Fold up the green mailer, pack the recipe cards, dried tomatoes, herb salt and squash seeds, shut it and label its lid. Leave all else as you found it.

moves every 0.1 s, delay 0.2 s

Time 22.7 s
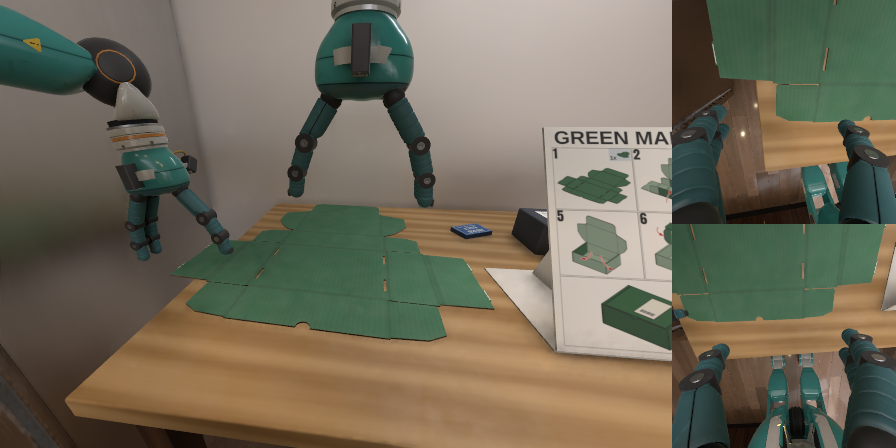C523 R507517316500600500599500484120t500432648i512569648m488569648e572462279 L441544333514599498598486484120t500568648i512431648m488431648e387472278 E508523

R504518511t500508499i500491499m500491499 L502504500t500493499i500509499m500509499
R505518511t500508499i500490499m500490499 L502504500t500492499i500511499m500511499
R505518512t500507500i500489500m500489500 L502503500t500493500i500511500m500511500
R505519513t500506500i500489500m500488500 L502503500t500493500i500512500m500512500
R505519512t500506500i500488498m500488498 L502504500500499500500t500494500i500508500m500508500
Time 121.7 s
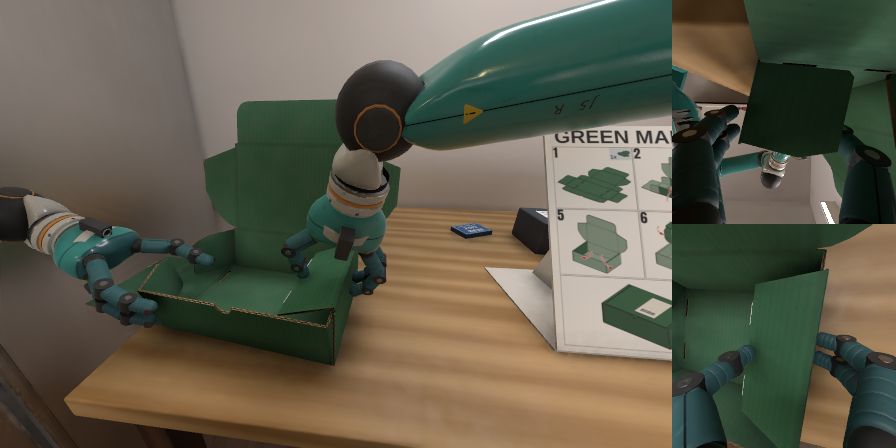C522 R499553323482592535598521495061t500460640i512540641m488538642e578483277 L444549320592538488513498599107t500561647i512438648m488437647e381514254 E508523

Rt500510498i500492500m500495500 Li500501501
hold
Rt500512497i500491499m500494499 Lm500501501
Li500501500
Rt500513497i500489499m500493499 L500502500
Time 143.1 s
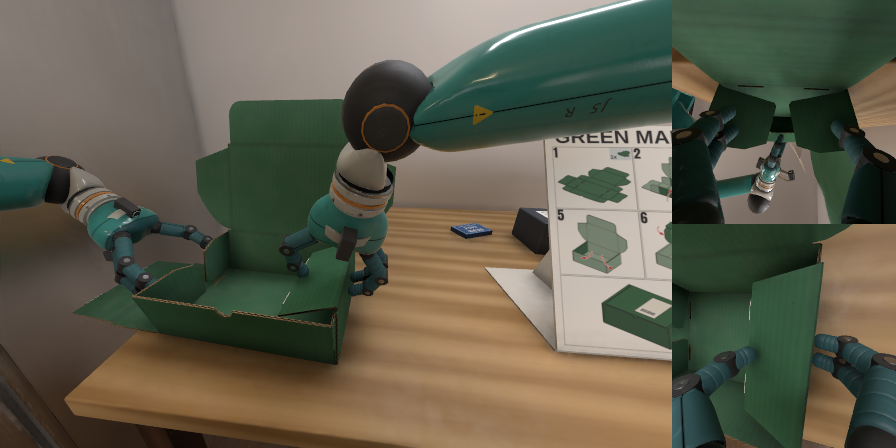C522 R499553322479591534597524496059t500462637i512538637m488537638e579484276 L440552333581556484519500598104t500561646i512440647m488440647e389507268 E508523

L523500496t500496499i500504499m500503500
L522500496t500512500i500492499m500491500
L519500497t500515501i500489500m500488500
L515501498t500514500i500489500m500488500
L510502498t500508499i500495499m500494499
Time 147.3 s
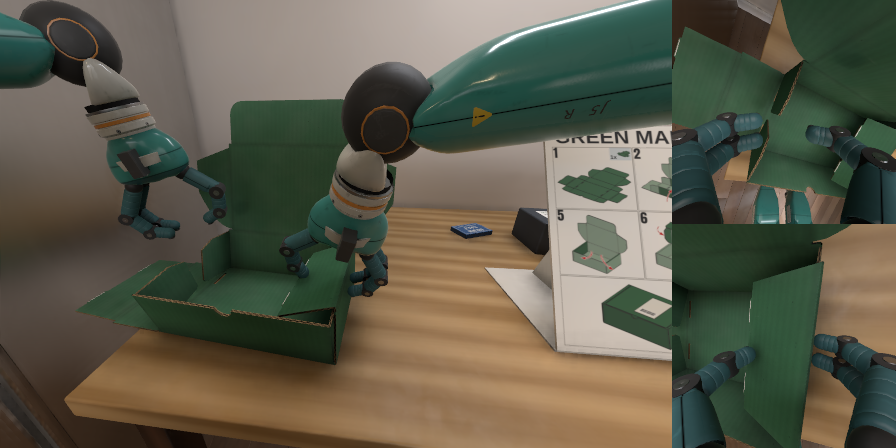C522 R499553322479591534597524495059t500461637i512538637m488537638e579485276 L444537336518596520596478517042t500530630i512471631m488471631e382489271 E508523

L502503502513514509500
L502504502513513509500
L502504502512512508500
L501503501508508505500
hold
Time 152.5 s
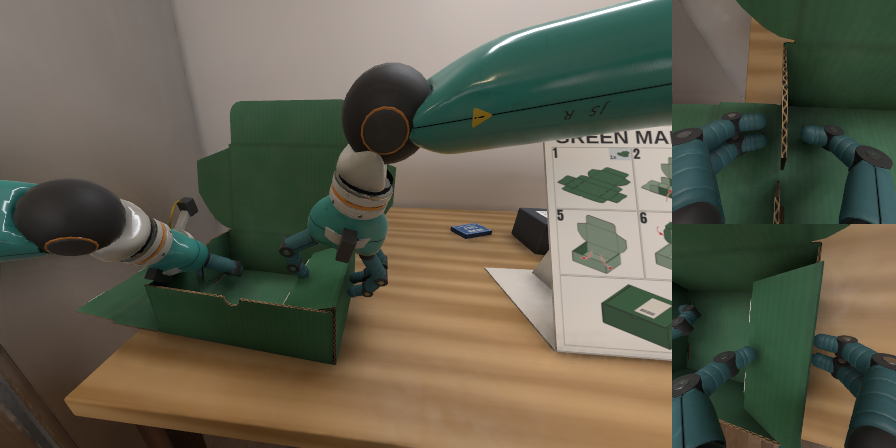C522 R499553322479591534597524496059t500461637i512538637m488537638e579485276 L446561344514571569598500481032t500525630i512476631m488476631e380507259 E508523

Lt500497500i500505500m500505500
Lt500497500i500505500m500505500
Lt500496500i500505500m500505500
Lt500496500i500505500m500505500
Lt500496500i500505500m500505500
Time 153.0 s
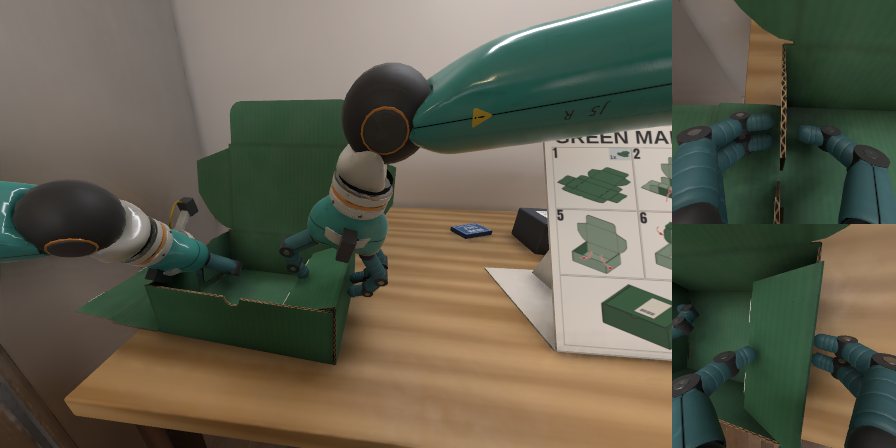C522 R499553322479591534597524496059t500461637i512538637m488537638e579485276 L446561344514570570598500481022t500521630i512483631m488483631e380508259 E508523

Lt500496500i500505500m500505500
Lt500496500i500505500m500505500
Lt500496500i500505500m500505500
Lt500495500i500505500m500505500
Lt500495500i500505500m500505500
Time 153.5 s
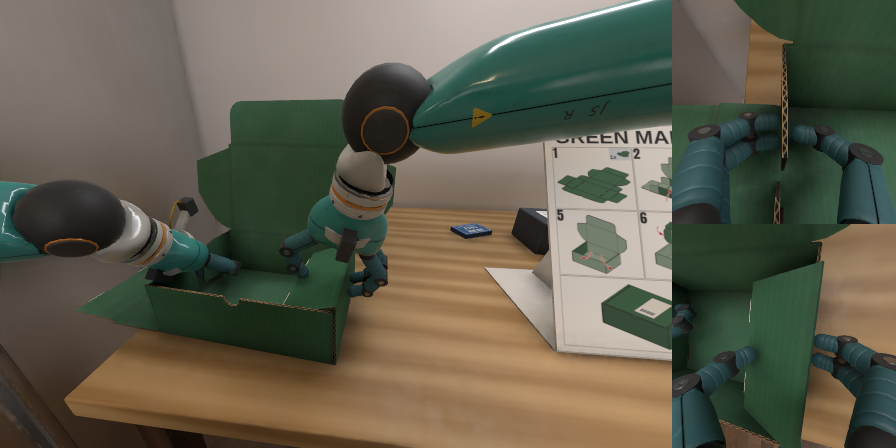C522 R499553322479592534597524496059t500461637i512538637m488537638e579485276 L446561344514570570598500481009t500516630i512490631m488490631e380508259 E508523

L499505499501500500500t500495500i500504500m500504500
L499507498500500500500t500500499i500501499m500500499
L499508497498500500500t500496496i500504497m500503497
L499509497497500501500t500492493i500508494m500506495
L499510497497500501500t500488492i500510494m500509495
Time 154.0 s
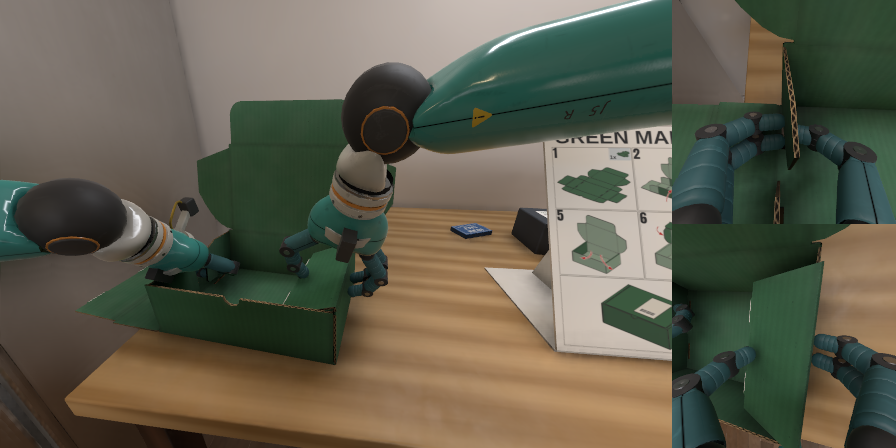C522 R499553322479591534597524496059t500461637i512538637m488537638e579485276 L446561344514572568598500481001t500512630i512493631m488494631e380507259 E508523

L500510496497500500500
L500510496498500500500i500510495
L500509496499500500500m500509495
L501509496
hold
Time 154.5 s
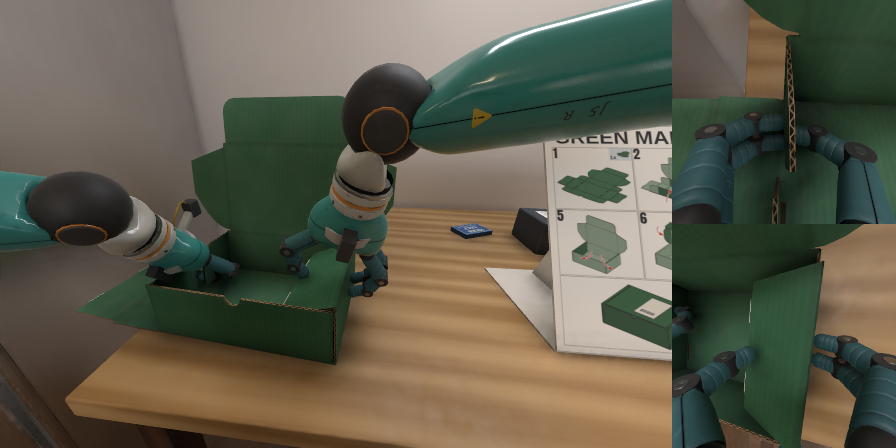C522 R499553322479592534597524495059t500461637i512538637m488537638e579485276 L445563344512576564598500481000t500510629i512494630m488495630e381506261 E508523

hold
hold
L500509496500501500500t500486491i500513493m500512492
L499510496499501500500t500486490i500514492m500513491
L499511495498500500500t500485490m500514491
L500512495497500500500
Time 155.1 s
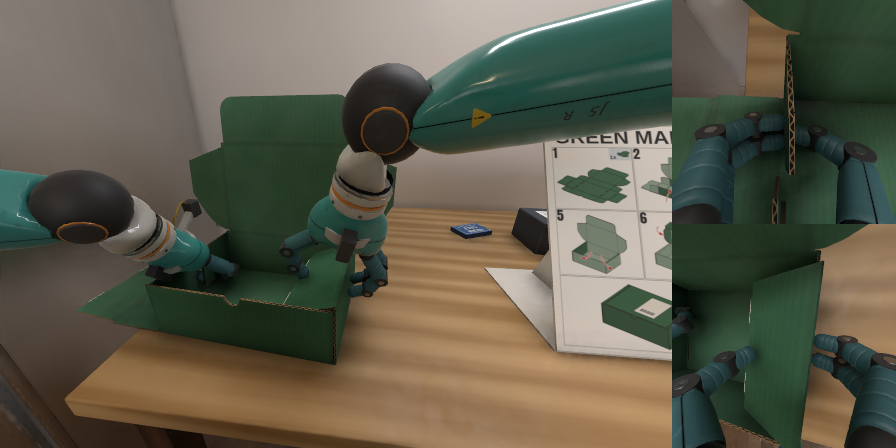C522 R499553322479592534597524495059t500461637i512538637m488537638e579485276 L445563343512577563598501481000t500509629i512494630m488495630e381506261 E508523

hold
Lt500485489
L501512495
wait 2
R500501502500501499500t500505499i500495500m500496499
R500503504500502499500
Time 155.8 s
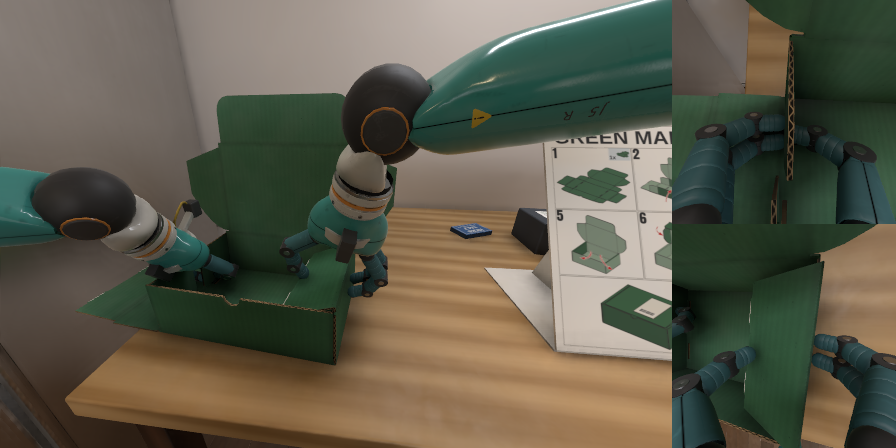C522 R499553322479592534597524495059t500461637i512538637m488537638e579485276 L445563343511578561598500482000t500509629i512494629m488495630e381505262 E508523

R500504505500502499500i500496499
R499504505500502499500 L501512495500501500500
R499504506500502499500i500497499
R498504506500502499500
R498504506500503499500 L501512495500500499500
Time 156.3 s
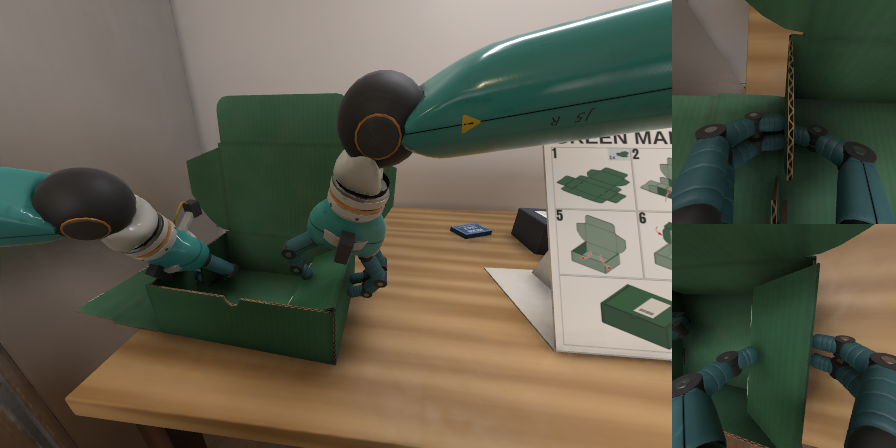C522 R499554324481592535597522492053t500465636i512535637m488535637e577485276 L445563343511578561598501481000t500509629i512494629m488495630e381505262 E508523

R499505506i500497500m500497500
R499505506501502499500t500502500i500496500
R499505505501501498500t500504498i500495499m500495498 L501512495501501500500
R500505505501501498500
R501505505501501498500t500504498i500494498m500494498
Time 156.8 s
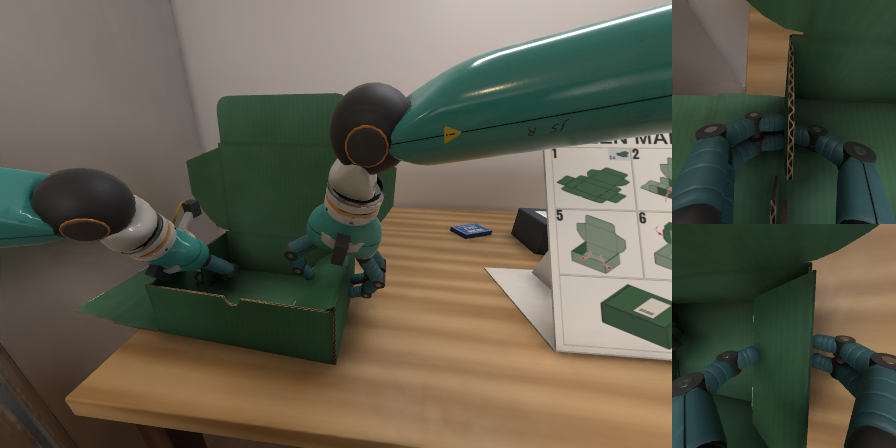C522 R499556326485592536597521488052t500466636i512535636m488535637e575486277 L445563343511578561598500482000t500509629i512494629m488495631e381506262 E508523

R500505505502500497500t500504498
R500506505502500497500t500504498i500495498m500495499
R500506504501501497500t500504498i500495498m500495498
R500506504501501497500t500504498i500495498m500494498
R499506504502501497500t500504498i500495498m500495498
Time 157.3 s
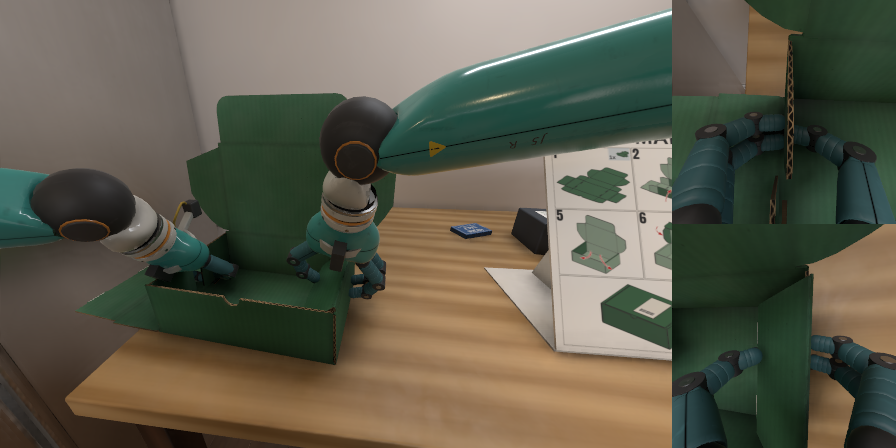C522 R500559328490592538598516487045t500469633i512532634m488532635e573487277 L445563343511578562598501481000t500509629i512494629m488495631e381506262 E508523

R499506504502501497500t500505497i500490495m500491495
R499506504502501496500t500508495i500490495m500490495
R499506504503502495500t500510495i500489496m500489496
R497505504502502496500t500506498i500494499m500494499
R496503503501500498500t500501500i500497500m500497500
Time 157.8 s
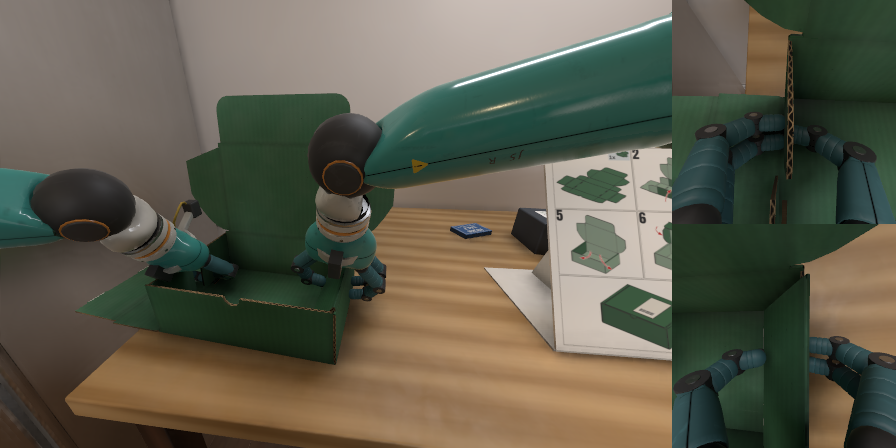C522 R502561329497591541598510485035t500474629i512526630m488526630e569487278 L445563343511578562598501481000t500509629i512494629m488495631e381506262 E508523

Rt500498501i500498501m500498501
Rt500497501i500498501m500499501
Ri500499501
Rt500498501m500499500
hold
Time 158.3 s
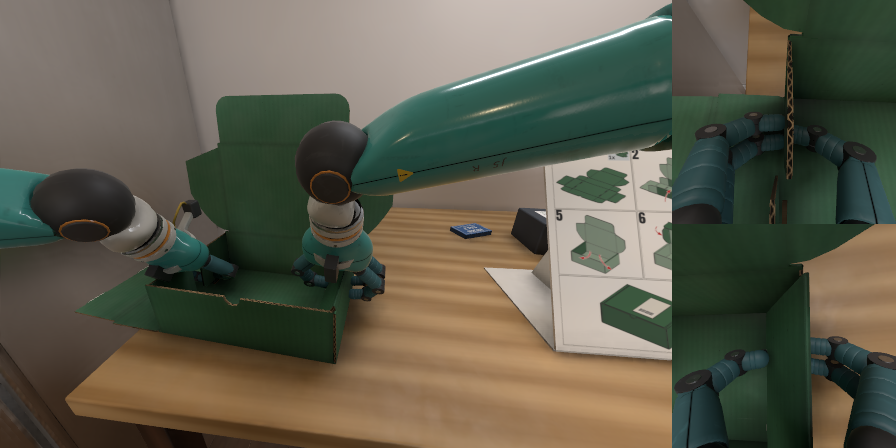C522 R502562329502590543598506483033t500476629i512526630m488526630e567487278 L445563343511578562598501482000t500509629i512494629m488495631e381506262 E508523

Ri500498500
Rt500499500m500499500
R498502501500500500500t500501500i500497499m500497500
R499502501501501498500t500503499i500495499m500495499
R499503501501501496500t500508497i500491497m500491498
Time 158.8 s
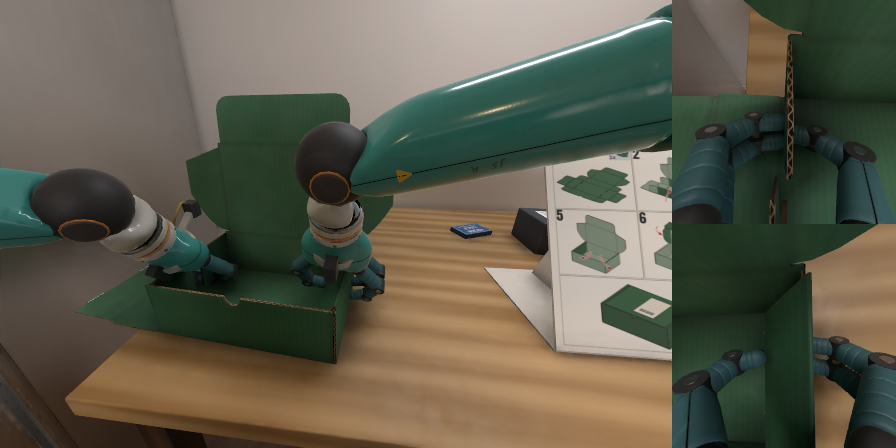C522 R502562330502590543598506483037t500474629i512527631m488527630e567487278 L445563343511578562598501482000t500509629i512494629m488495631e381506262 E508523

R500502501500501497500t500514494i500486495m500486495
R501501500500501498500t500515494i500486495
R501501500t500514494i500486495m500486495
R500500500t500512494i500487495m500487496
R500499500500499502500t500512494i500487495m500487496
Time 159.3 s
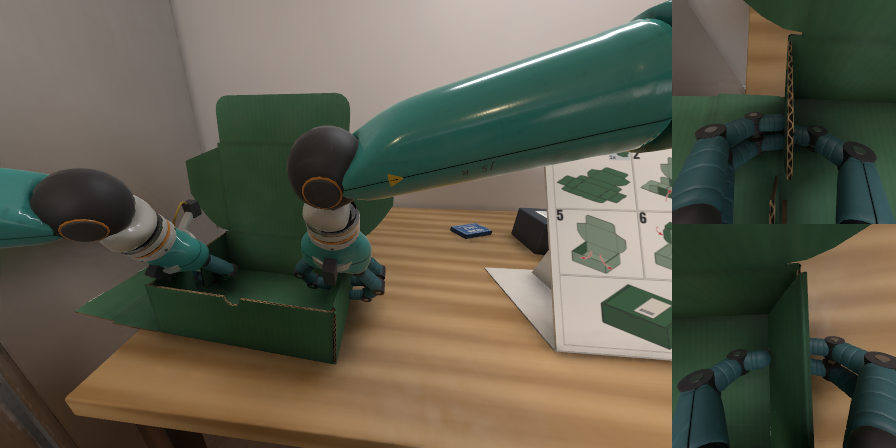C522 R503563329507590543598501481025t500480628i512522629m488522629e565487278 L445563343511578562598501482000t500509629i512494629m488495631e381505262 E508523

R501499500501499502500t500513494i500487495m500487496
R501499500t500514493i500486495m500487496
R501499500501500499500t500515492i500486495m500487496
R501499500t500516490i500486494m500487495
R502499500500501498500t500516490i500486494m500487495
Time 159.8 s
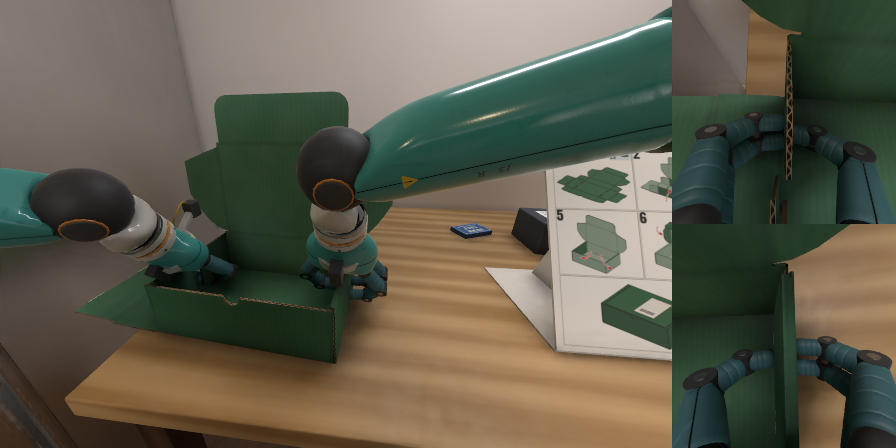C522 R505563329505590544598503482015t500484628i512516628m488516628e568487278 L445563343511578562598501481000t500509629i512494629m488495631e381505261 E508523

R502499500500501498500t500517489i500486494m500487495
R501500500500501498500i500486494m500487495
Rt500517488m500487495
hold
Rt500518487i500486492m500486494
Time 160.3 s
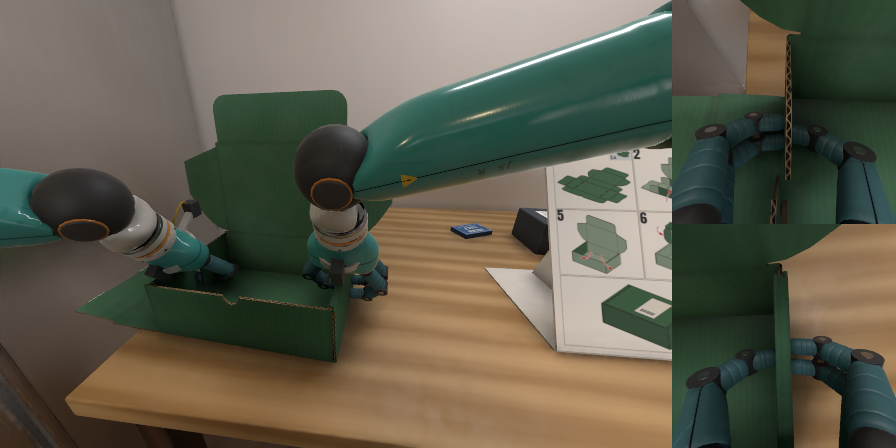C522 R506562329509589545598500481010t500486629i512513629m488513629e567487278 L445563343511578562598500481000t500509629i512494629m488495631e381505261 E508523

hold
hold
hold
R499500501504501498500t500517488i500487493m500488495 L501509496t500491494i500508496m500508495
R498500501508502497500t500513491i500490495m500491497 L501507496t500499500i500501500m500501500
